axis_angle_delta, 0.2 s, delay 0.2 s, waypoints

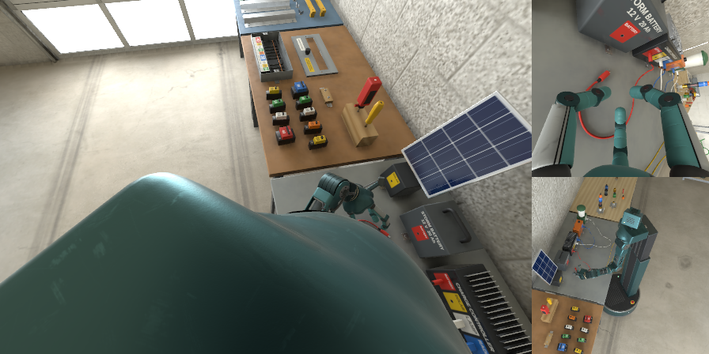R 419 -136 71, 0 -85 -53, -87 -27 42, 33, tips 0 -25 152, 22 12 153, -21 12 152. Base. Head 41 64. Camera 76 41 720, 33 29 -90, 66 -75 0

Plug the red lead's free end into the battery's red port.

position: 1.4 -1.5 -1.1; rotation: 0.54 0.37 0.75 0.1; gripper: 2.0; thumb: 0.0 0.6 0.0; index: -0.6 -0.4 -0.1; middle: 0.6 -0.4 0.0
base: 0.0 0.0 0.0
head: -0.5 0.0
